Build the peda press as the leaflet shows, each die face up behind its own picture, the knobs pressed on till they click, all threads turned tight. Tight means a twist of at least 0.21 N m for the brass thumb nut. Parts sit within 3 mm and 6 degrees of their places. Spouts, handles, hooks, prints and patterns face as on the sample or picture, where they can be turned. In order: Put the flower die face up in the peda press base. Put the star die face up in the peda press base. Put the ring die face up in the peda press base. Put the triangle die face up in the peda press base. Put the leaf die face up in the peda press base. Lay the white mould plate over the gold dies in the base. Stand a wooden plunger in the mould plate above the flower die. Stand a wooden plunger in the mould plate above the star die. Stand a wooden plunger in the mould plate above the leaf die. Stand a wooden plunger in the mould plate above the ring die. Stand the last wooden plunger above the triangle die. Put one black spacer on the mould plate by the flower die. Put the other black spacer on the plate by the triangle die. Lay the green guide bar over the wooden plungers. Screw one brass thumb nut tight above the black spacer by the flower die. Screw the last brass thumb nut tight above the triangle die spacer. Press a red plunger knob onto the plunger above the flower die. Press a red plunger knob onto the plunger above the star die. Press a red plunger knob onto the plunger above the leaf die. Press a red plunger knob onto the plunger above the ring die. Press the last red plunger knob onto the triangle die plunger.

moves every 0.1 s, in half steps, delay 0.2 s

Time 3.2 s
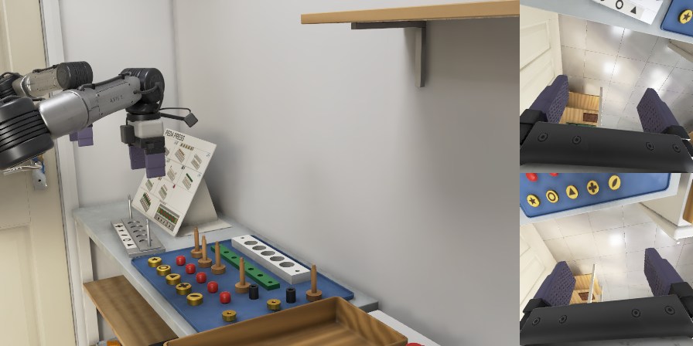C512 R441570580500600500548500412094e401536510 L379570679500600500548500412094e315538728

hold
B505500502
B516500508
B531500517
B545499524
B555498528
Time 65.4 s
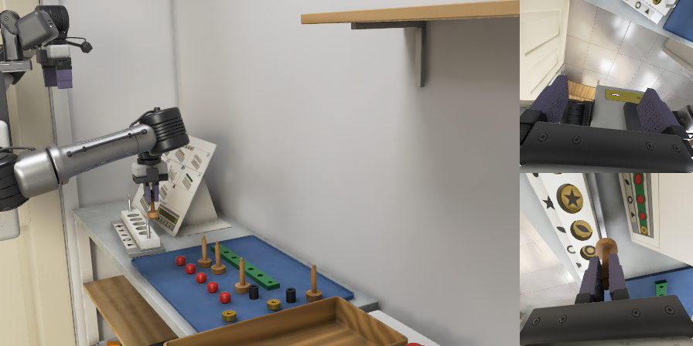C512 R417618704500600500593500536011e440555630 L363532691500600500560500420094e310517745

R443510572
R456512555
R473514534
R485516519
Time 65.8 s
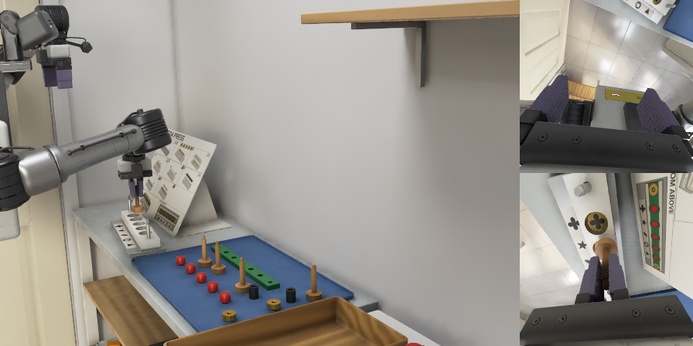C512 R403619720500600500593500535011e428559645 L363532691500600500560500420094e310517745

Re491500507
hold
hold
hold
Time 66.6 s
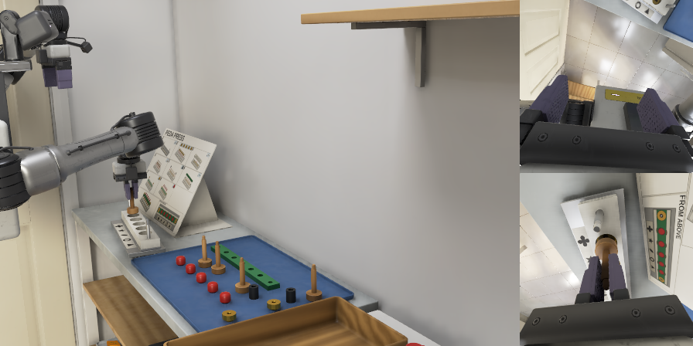C512 R400623724500600500593500536011e425561647 L363532691500600500560500420094e310517745

R500518500
R500516500
R500508500
hold
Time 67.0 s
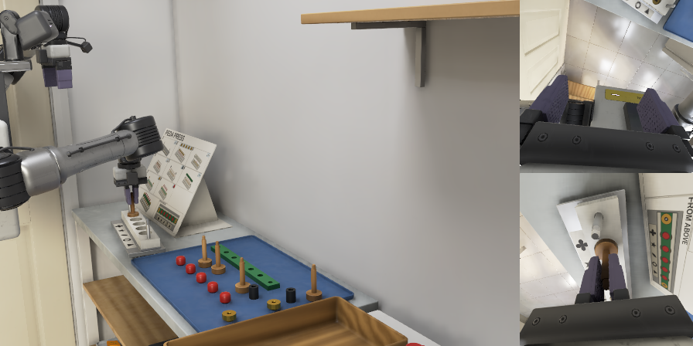C512 R400626724500600500593500535011e425563648 L363532691500600500560500420094e310517745

hold
R500502500500500500517
hold
hold
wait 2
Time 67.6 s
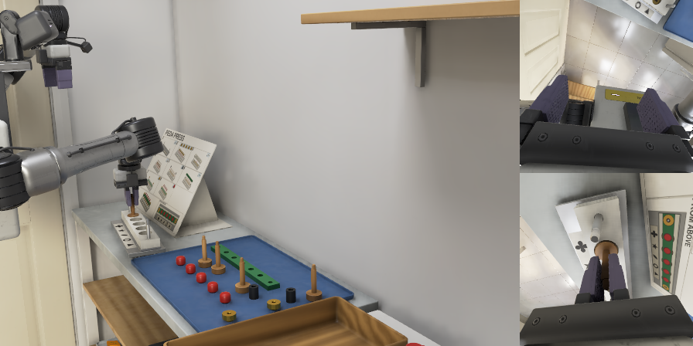C512 R400627724500600500593500535016e425563648 L363532691500600500560500420094e310517745

hold
R500492500
R500482500
R504464494
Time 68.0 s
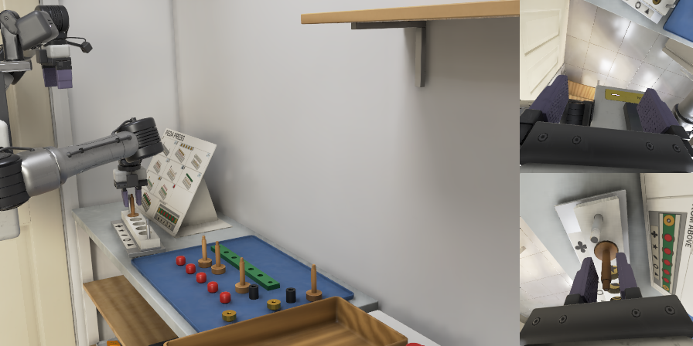C512 R400627724500600500593500535028e425563648 L363532691500600500560500420094e310517745

R511446485
R527436466e529452466
R542440443e546450443
R554454424e557458428
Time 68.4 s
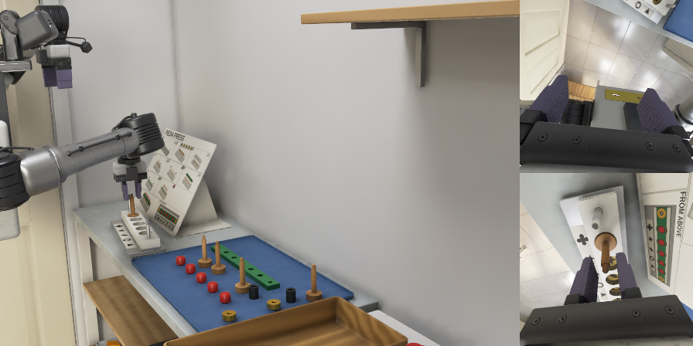C512 R402618722500600500593500536028e428557644 L363532691500600500560500420094e310517745

R558466416
R562476414
R562482414
R563490412e549486409
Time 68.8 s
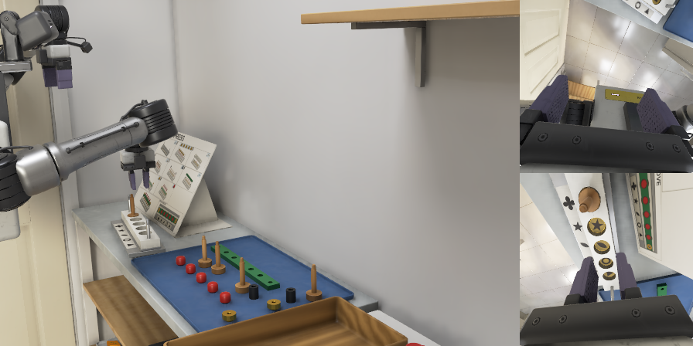C512 R413609706500600500594500535028e441550627 L363532691500600500560500420094e310517745

R563494412e543488409
R565496413e537492408
R563500412
R563504412
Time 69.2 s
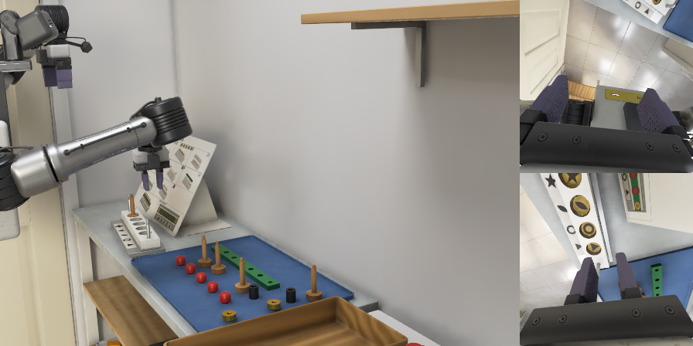C512 R427607687500600500593500536028e451547607 L363532691500600500560500420094e310517745

R563506412
R563510412e517506407
R562514414
R562516414
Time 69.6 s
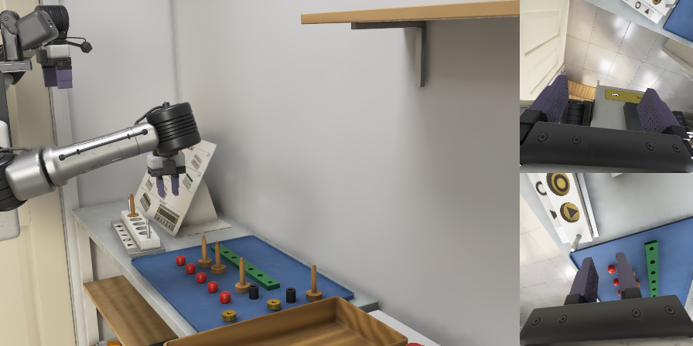C512 R440607668500600500593500536028e456549586 L363532691500600500560500420094e310517745

R560522414
R558526418e500520416
R556534422e496518421
R549538433
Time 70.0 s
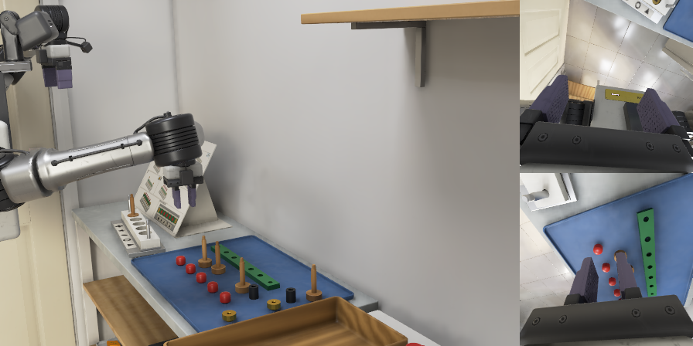C512 R453611650500600500593500535028e457553567 L363532691500600500560500420094e310517745

R536540450
R522536470
R511528487
R504518496
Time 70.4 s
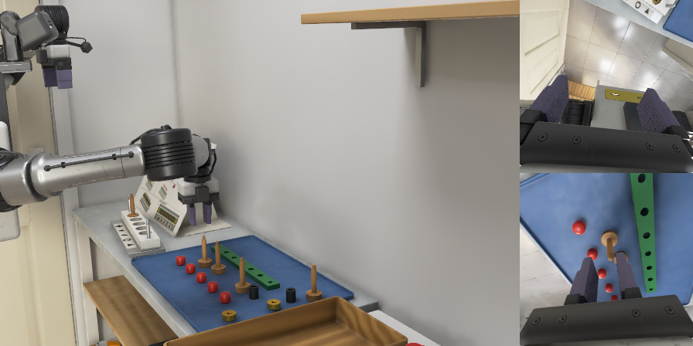C512 R462619637500600500593500535028e456558557 L363532691500600500560500420094e310518745

hold
hold
hold
R500516500500498500500
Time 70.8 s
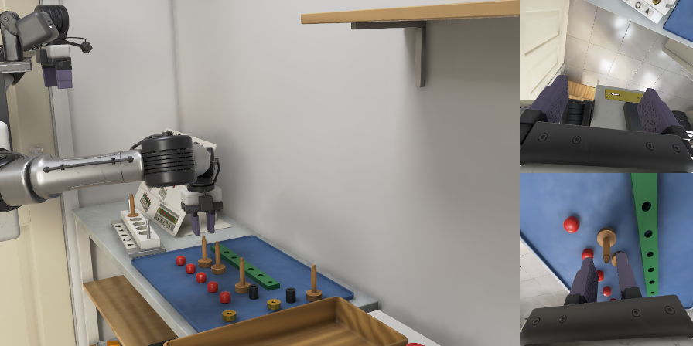C512 R463623636500600500593500536028e456559557 L363532691500600500560500420094e310518745

R500532500
R500540500
R500540500
R500532500
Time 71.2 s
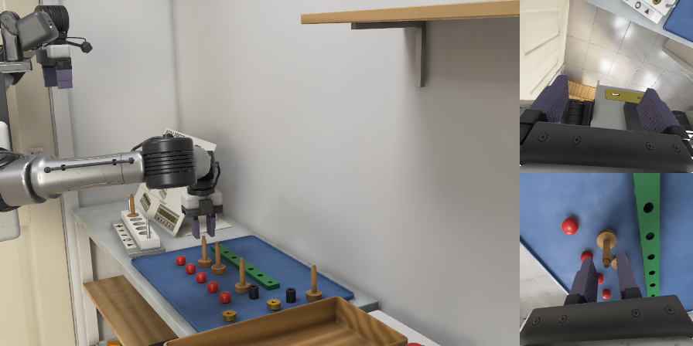C512 R463627636500600500593500536028e457562557 L363532691500600500560500420094e310518745

R500522500
R500512502
hold
hold
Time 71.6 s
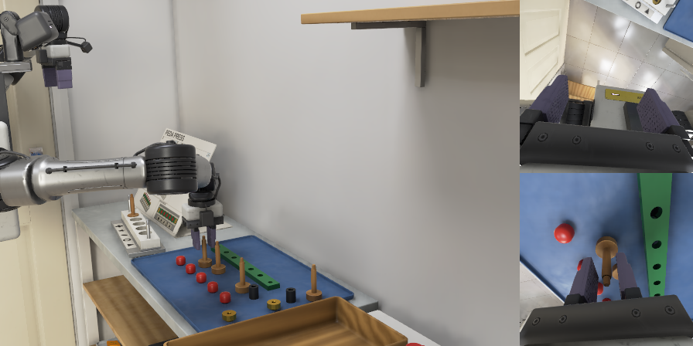C512 R463633636500600500593500536028e457564558 L363532691500600500560500420094e310518745

hold
R500498500500500500472
hold
hold
hold
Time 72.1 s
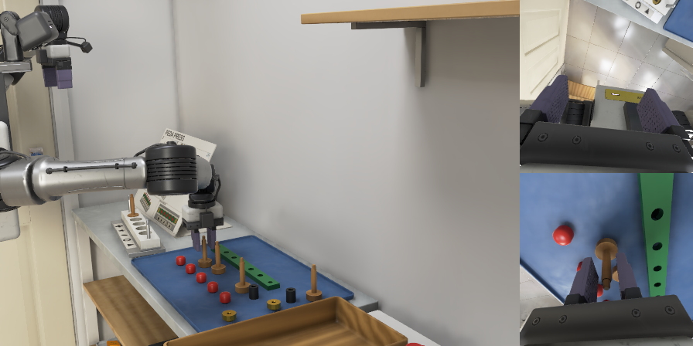C512 R463633636500600500593500536022e457564558 L363532691500600500560500420094e310518745

hold
hold
R500494500
R498484502e500488504
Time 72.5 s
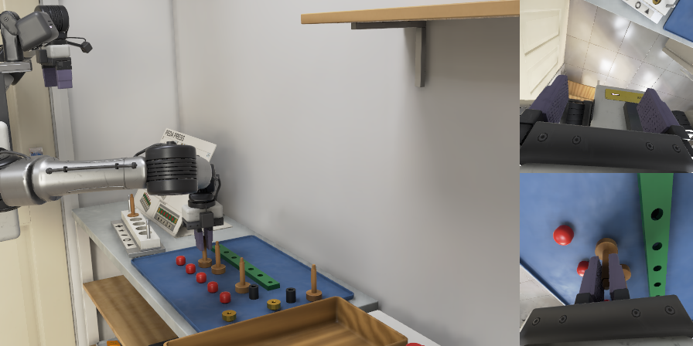C512 R463633636500600500593500536011e457564558 L363532691500600500560500420094e310518745

R489470515e501480514
R473460536e502474528
R456460557
R445464572
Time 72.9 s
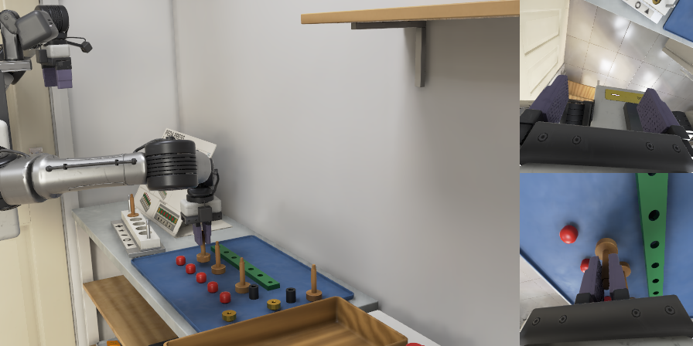C512 R461628640500600500593500536011e457561561 L363532691500600500560500420094e310517745

R438470582
R435478587e499480592
R433484587
R434486585
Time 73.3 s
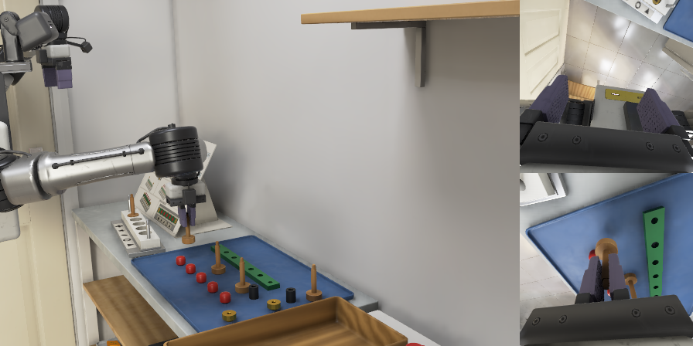C512 R448621656500600500593500536011e458557577 L363532691500600500560500420094e310518745

R434488585
R434490585e479490599
R433492587
R433494587
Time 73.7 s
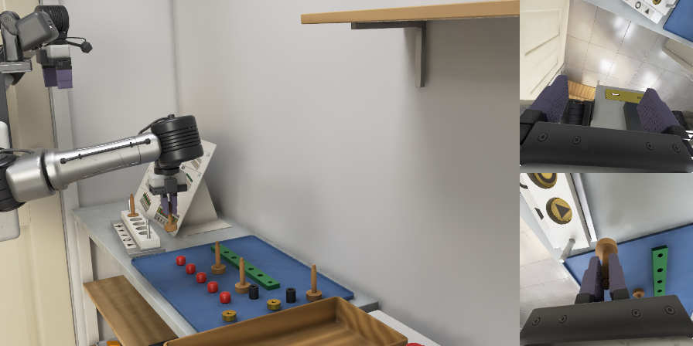C512 R434618675500600500593500536011e455555598 L363532691500600500560500420094e310518745

R434498585
R434500585e457500593
R434502585
R436504584
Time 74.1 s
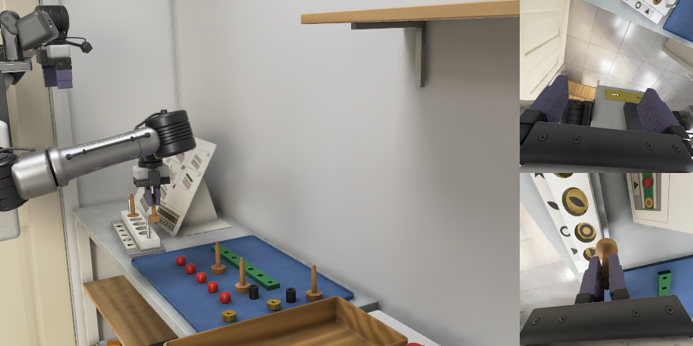C512 R419618693500600500593500536011e447555619 L363532691500600500560500420094e310517745

R442508574
R453512561
R469512542
R482512525e480504525
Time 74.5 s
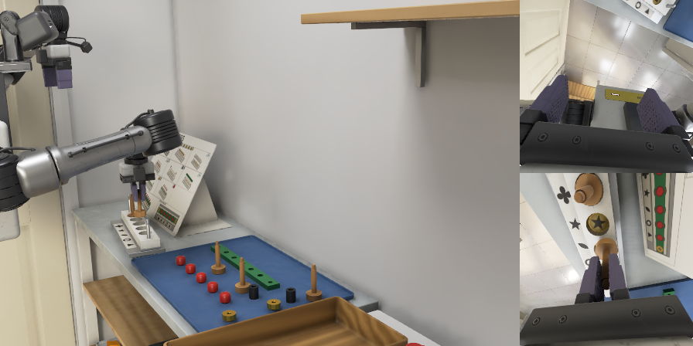C512 R407619709500600500593500536011e437558635 L363532691500600500560500420094e310517745

R493512510
R498506504
hold
hold
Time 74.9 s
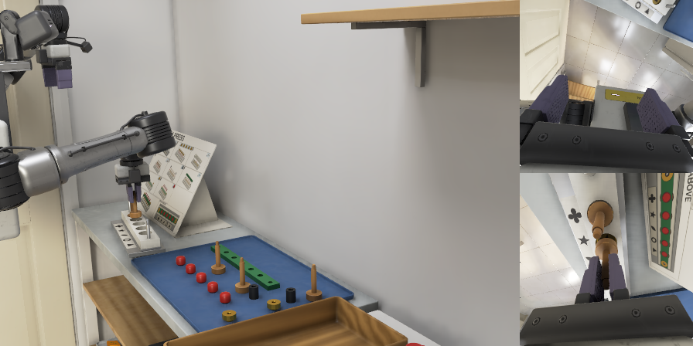C512 R405622713500600500593500536011e434559638 L363532691500600500560500420094e310517745

hold
R500506500
R500514500
R500520500
R500518500
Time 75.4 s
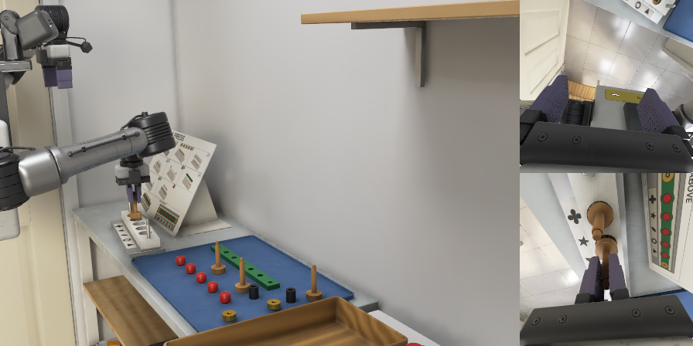C512 R405623713500600500593500536011e434560638 L363532691500600500560500420094e310517745

R500516500
R500516500
hold
hold
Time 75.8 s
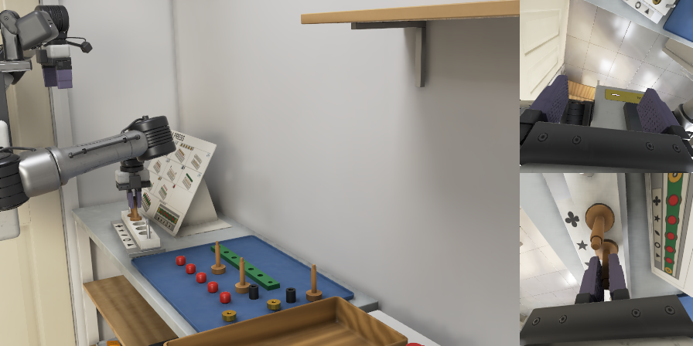C512 R405627713500600500593500536011e434562639 L363532691500600500560500420094e310517745

R500502500500500498517
hold
R500502500500500500500
hold
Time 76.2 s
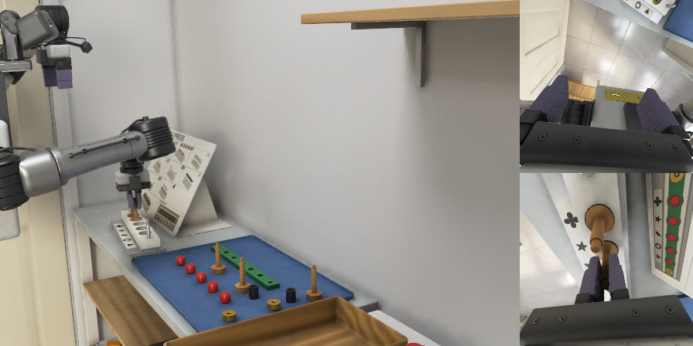C512 R405627713501600500593499536011e434562639 L363532691500600500560500420094e310517745

hold
hold
hold
hold
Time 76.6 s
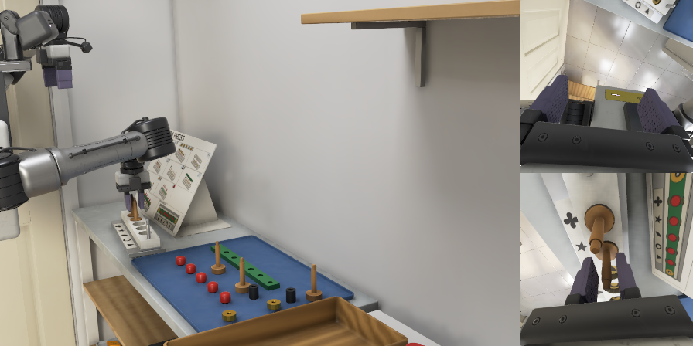C512 R405627713500600500593500536028e434562639 L363532691500600500560500420094e310517745

R500498500
R500488500
R502474498
R509452489
R520438473e518458469
R538436453e534454444
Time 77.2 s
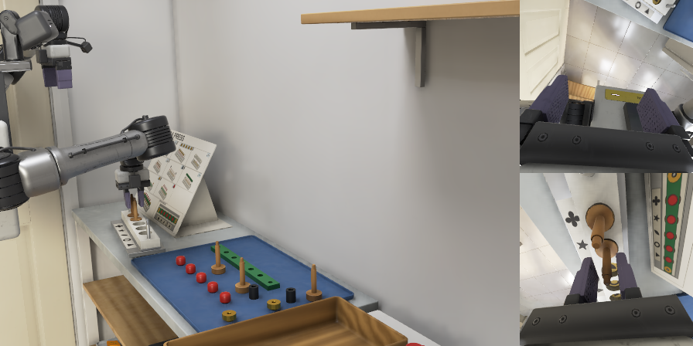C512 R405623712500600500593500536028e435559637 L363532691500600500560500420094e310517745

R553448432e545462427
R562462418e550472413
R564472415e549480407
R566480415e545488405
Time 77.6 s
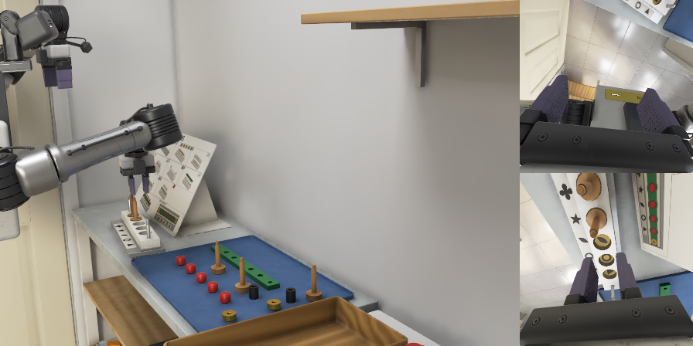C512 R414611701501600500593499536028e444551623 L363532691500600500560500420094e310517745

R566486415e539492405
R569492413e535498402
R567496413e529500402
R567498413e523502403
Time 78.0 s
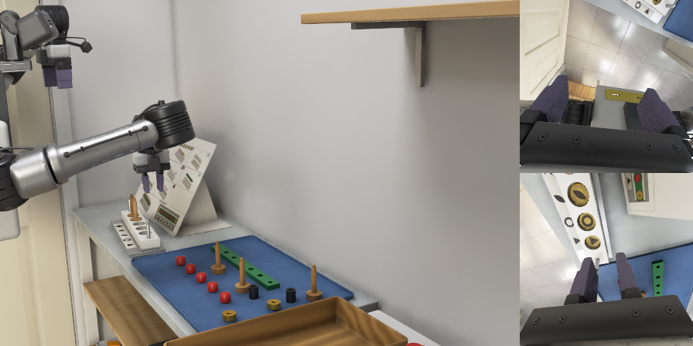C512 R428607683500600500593500536028e452549603 L363532691500600500560500420094e310517745

R567502413e517504405
R567504413
R569508413
R568510415
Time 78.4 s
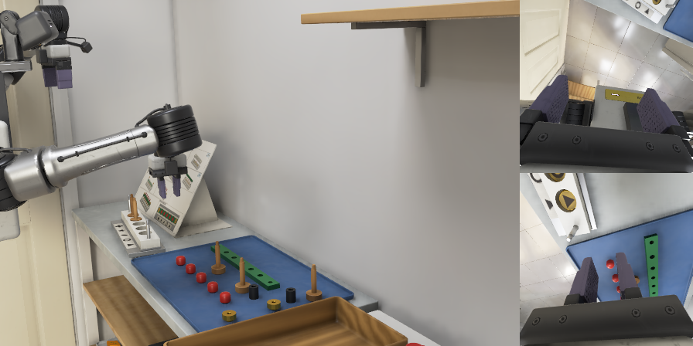C512 R442607664500600500593500536028e457550581 L363532691500600500560500420094e310517745

R566514415
R564520415e494516413
R564524415e490516419
R562530418e487518425
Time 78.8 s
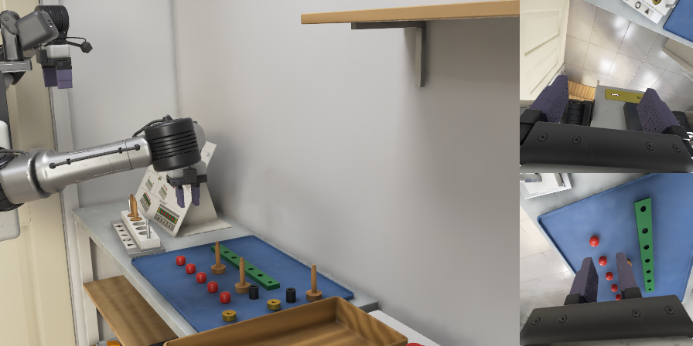C512 R456609646500600500593500536028e457554562 L363532691500600500560500420094e310517745

R558536426
R546538441
R533540458
R520534477
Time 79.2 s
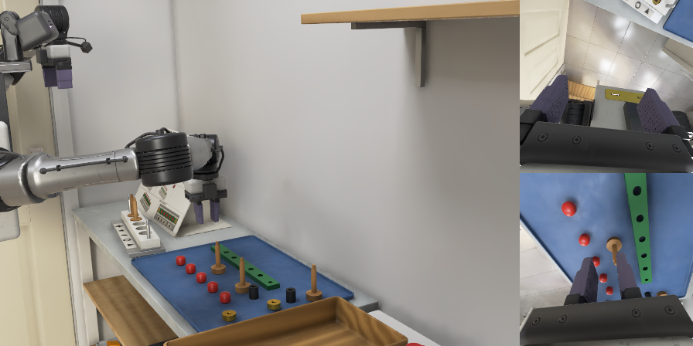C512 R469616629500600500593500536028e454559548 L363532691500600500560500420094e310518745

R507524490
R502512498
hold
hold
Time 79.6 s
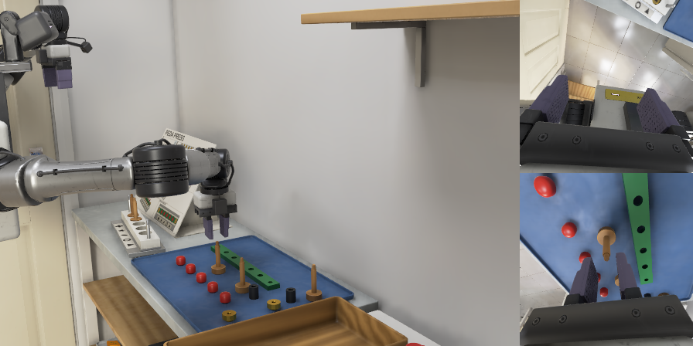C512 R473622624500600500593500536028e454562546 L363532691500600500560500420094e310518745

hold
R498516502
R498532502
R500542500
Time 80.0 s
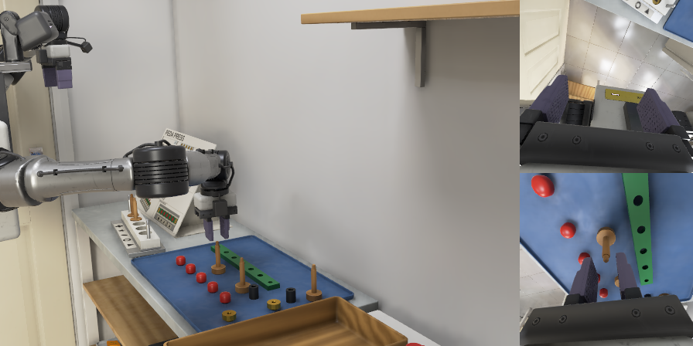C512 R473624624500600500593500536028e454562546 L363532691500600500560500420094e310518745

R500540500
R500532500
R500522500
R502512500
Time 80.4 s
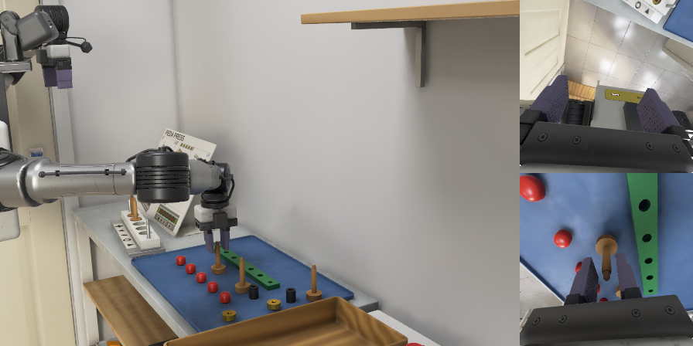C512 R472632625500600500593500536028e455566547 L363532691500600500560500420094e310518745

hold
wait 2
R500500500500502500472
hold
hold
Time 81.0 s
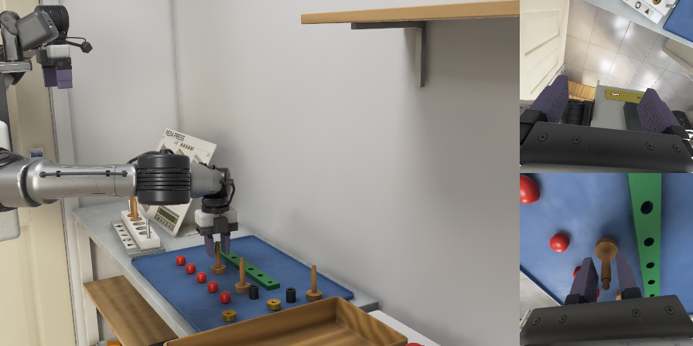C512 R473633625500600500593500536028e455566548 L363532691500600500560500420094e310518745

hold
hold
hold
hold
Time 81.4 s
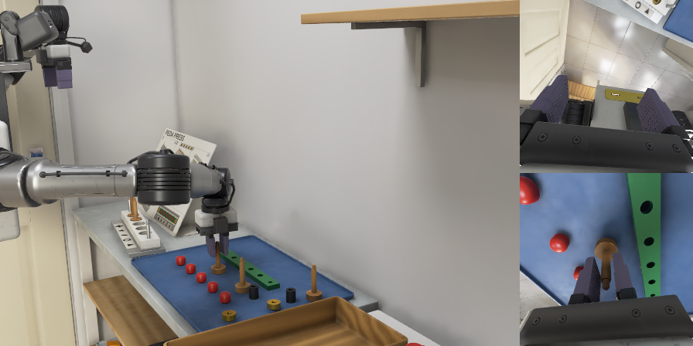C512 R473633625500600500593500536012e455566548 L363532691500600500560500420094e310518745

hold
R498494502
R496484504
R485474519e503480514
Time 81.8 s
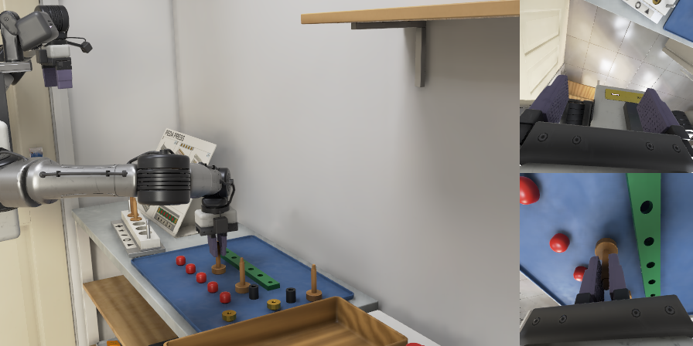C512 R472633625500600500593500536011e455566548 L363532691500600500560500420094e310518745

R467468542
R449468562
R436472576
R432476583
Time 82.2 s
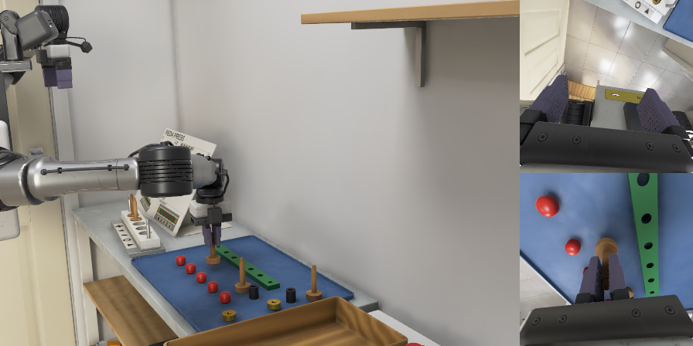C512 R466627632500600500594500535011e456562553 L363532691500600500560500420094e310517745

R430480585e510480583
R430482585e506478587
R430484585
R430486585
